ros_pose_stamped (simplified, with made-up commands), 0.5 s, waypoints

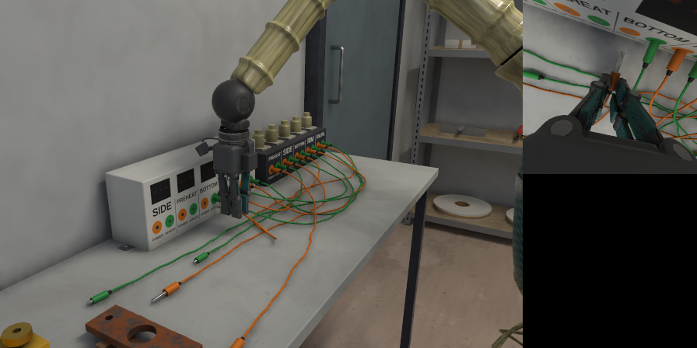R 731 -51 56, 2 -2 -100, -29 -96 1, 12. Camera 423 799 433, 26 -91 -32, -96 -28 -1
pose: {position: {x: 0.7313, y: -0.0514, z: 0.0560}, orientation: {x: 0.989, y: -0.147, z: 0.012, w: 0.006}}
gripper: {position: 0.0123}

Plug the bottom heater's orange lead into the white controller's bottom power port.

pose: {position: {x: 0.7440, y: -0.0556, z: 0.0564}, orientation: {x: 0.989, y: -0.146, z: 0.015, w: 0.006}}
gripper: {position: 0.0000}
